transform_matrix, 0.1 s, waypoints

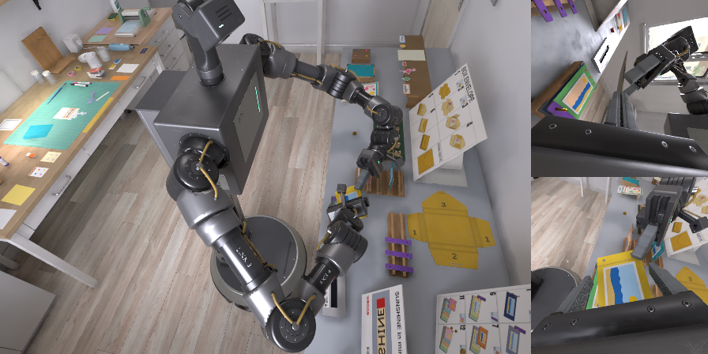R 438 -38 159, 4 81 -58, 87 26 41, 98. L 468 16 164, -34 -90 -27, -41 -12 91, 2. Base. Camera 397 -610 1018, -24 57 -79, 96 24 -12
right matrix: -0.485 0.874 0.038 0.438 0.523 0.256 0.813 -0.038 0.700 0.414 -0.581 0.159; gripper: 0.098
left matrix: 0.849 -0.405 -0.340 0.468 -0.418 -0.121 -0.900 0.016 0.324 0.906 -0.272 0.164; gripper: 0.002
base: 0.000 0.000 0.000

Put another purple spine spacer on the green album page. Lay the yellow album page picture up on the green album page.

right matrix: -0.491 0.870 0.044 0.440 0.526 0.256 0.811 -0.038 0.694 0.421 -0.583 0.156
left matrix: 0.845 -0.409 -0.345 0.467 -0.425 -0.121 -0.897 0.016 0.325 0.905 -0.276 0.164; gripper: 0.000
base: 0.000 0.000 0.001
